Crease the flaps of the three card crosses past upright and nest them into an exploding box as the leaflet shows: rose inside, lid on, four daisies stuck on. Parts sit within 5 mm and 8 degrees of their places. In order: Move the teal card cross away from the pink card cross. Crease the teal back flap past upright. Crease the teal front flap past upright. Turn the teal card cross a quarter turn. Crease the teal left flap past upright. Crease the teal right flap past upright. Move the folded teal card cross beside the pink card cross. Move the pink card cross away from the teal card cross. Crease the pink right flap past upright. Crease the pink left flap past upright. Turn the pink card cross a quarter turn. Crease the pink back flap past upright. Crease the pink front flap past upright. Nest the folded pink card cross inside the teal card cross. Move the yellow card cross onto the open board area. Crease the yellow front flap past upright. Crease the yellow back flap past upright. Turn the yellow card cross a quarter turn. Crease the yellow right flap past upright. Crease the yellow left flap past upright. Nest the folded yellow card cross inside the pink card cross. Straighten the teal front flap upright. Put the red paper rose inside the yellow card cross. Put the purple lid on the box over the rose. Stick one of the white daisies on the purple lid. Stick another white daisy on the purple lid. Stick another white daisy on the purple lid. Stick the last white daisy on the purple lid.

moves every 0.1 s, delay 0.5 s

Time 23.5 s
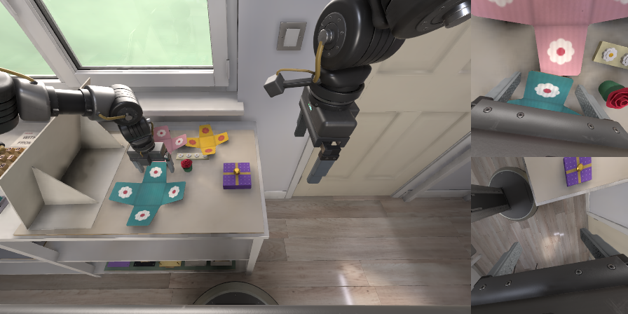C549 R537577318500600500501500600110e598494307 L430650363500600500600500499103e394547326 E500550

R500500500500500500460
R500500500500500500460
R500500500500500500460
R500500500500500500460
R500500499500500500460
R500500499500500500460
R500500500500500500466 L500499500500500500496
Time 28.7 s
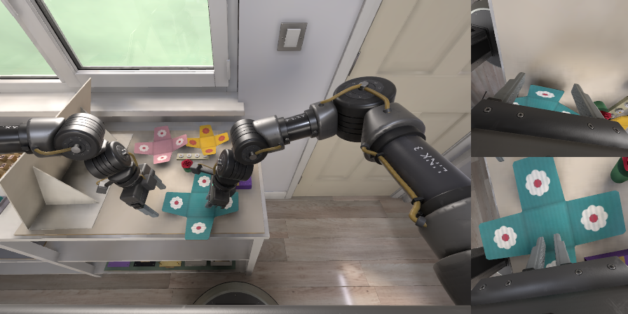C549 R480650329460592500501500600018e564562334 L441645329529596499500500600088e368557307 E500550

Le502494502
Le502487503
Le504483505
Le504482505
hold
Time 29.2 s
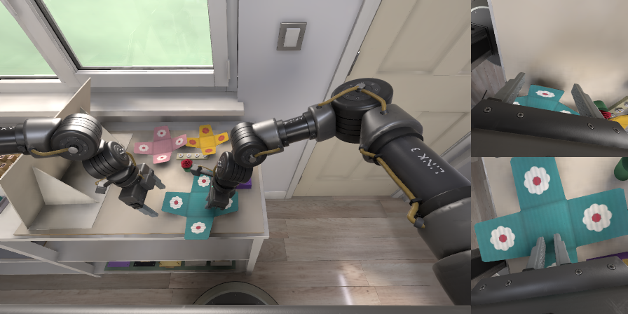C549 R479650329459591500501500600018e564562334 L441645329529596499500500600088e368557307 E500550

hold
hold
L500502500500500500460
L500504500500500500460
L500504500500500500460
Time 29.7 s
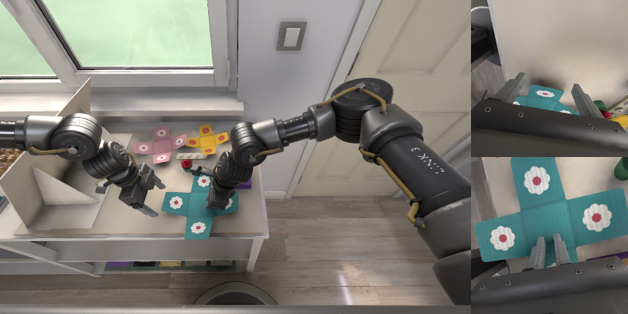C549 R479650329459591500501500600018e564562334 L441645329529596500501500600088e370550309 E500550

L500504501501500500460
L501504501501500500462
L500504500
L500504500
L501504500
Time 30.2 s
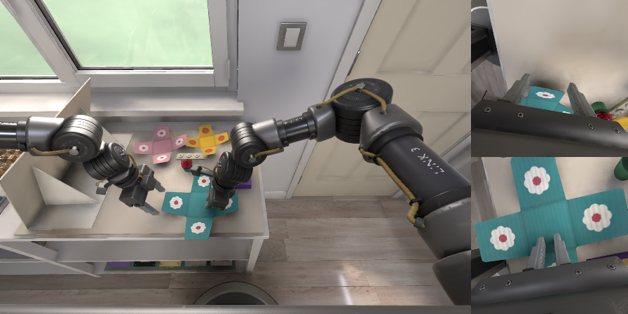C549 R479650329459591500501500600018e564562334 L441646329529596499500500600064e370551309 E500550

L504502501
L508499501
L509492500e507492506
L510484500500500499500
L516478500500500497500
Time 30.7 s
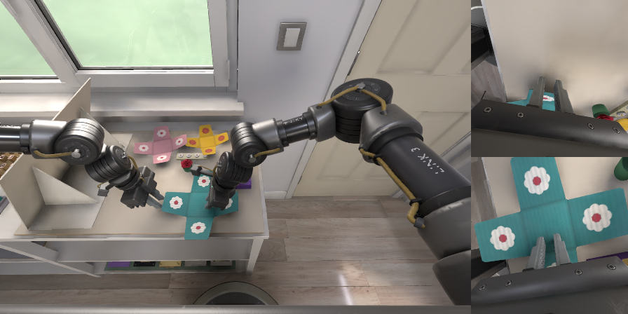C549 R479650329459591500501500600018e564562334 L441648329529596500500499600018e370552309 E500550

L520476500500500496500
L523479500499500495500
L526484501499500494500
L527490501500500494500
L526494500500500495500
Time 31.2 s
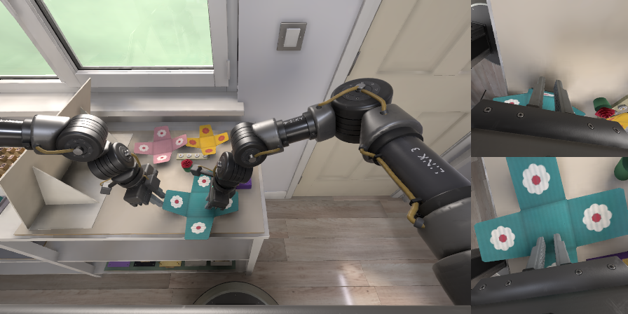C549 R479650329459591500501500600018e564562334 L446643329531595501500499600018e372549311 E500550

L524495500500500497500e513497511
L522494501500500498500
L522495501
L522497501
R501501501 L518499501
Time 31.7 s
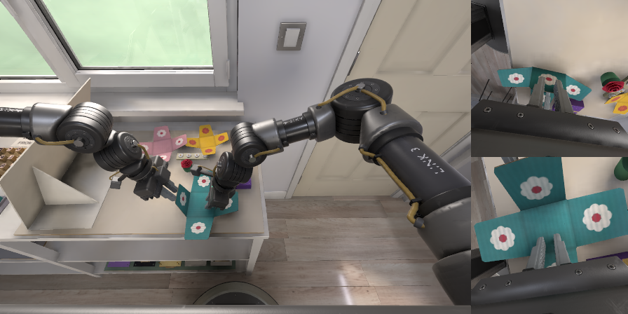C549 R479650329459591500501500600018e564562334 L459635329539592500500500600018e377547315 E500550

R503499501500500499500 L513503500
R513491501500500493500 L512507500
R524483500500500488500 L512510500
R535481500500500491500 L511514500
R543484500500500496500 L509518499
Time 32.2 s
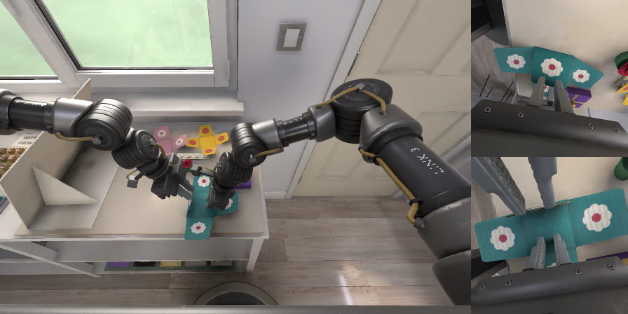C549 R479650329459591500501500600018e564562334 L470633329541591500500500600018e385546321 E500550

R551488500e546484498 L502524500
R550494500 L495527500
R533508500 L493523500
R514522499 L496516500e499510499
R503521500 L498508500e500504500
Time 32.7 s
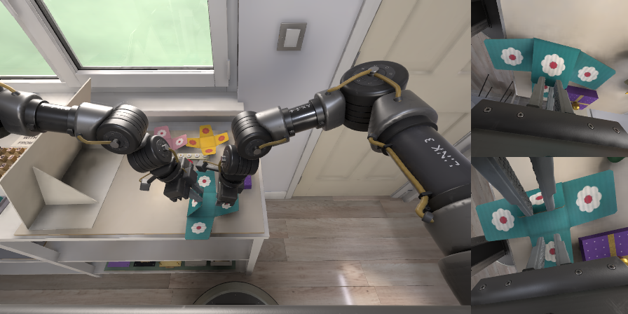C549 R494643329471596501501500600018e570552335 L476639329541591500500500600018e392551325 E500550

R499511500 L499503500e500501500
R495503500 Le500501500
R492499500
R491492501
R490484501500500501500
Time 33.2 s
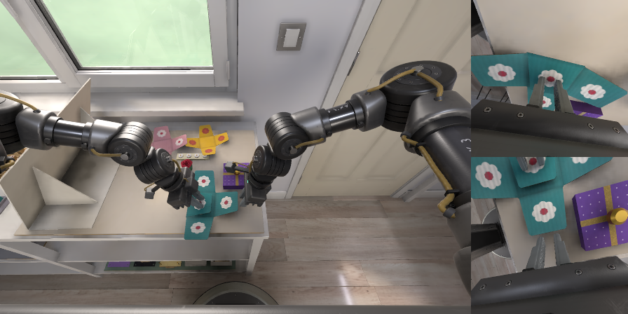C549 R508648328471596500501500600018e584553333 L474649329541591500500500600018e390558324 E500550

R486478500500500503500
R481476500500500504500
R476479500500500505500
R474484500500500505500
R473489500500500506500e487497501
